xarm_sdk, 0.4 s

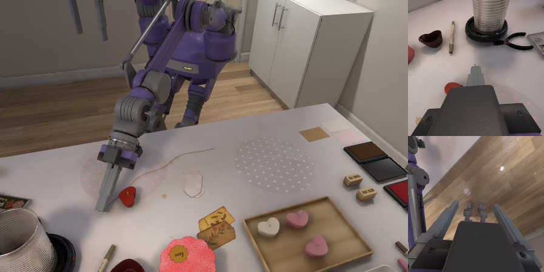R 519 32 271, 0 0 -100, 0 -100 0, 80. L 838 295 20, 79 14 -60, 17 -99 0, 0. Camera 1115 667 583, -70 -32 -64, -44 90 5
right.set_servo_cartesian([519.3, 32.5, 271.3, -180.0, 0.0, 0.0])
right.set_gripper_position(850)
left.set_servo_cartesian([838.4, 294.6, 20.0, 179.8, -53.2, 10.0])
left.set_gripper_position(0)

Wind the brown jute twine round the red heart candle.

right.set_servo_cartesian([519.2, 32.5, 271.4, -180.0, 0.0, 0.0])
left.set_servo_cartesian([839.0, 359.8, 21.6, 179.8, -53.5, 10.0])
